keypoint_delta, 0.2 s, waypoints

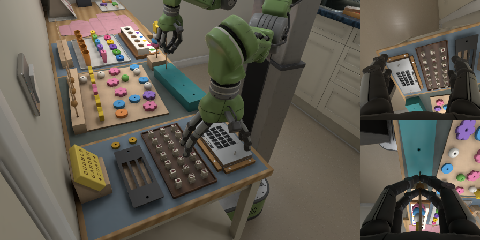R -38 431 985, -8 99 14, -88 -1 -48, 0, tips 18 -7 146, 18 6 146, -18 9 147, -18 -9 147. L 95 429 432, 0 100 0, -99 0 -16, 126, tips 18 74 147, 18 -74 147, -18 -74 147, -18 74 147. Base. Camera 576, 1 64 77, 100 -2 0

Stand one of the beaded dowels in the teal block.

R493501512514503476514503476t500502499i500497498m500494497r500506497 L500500500 B500500500
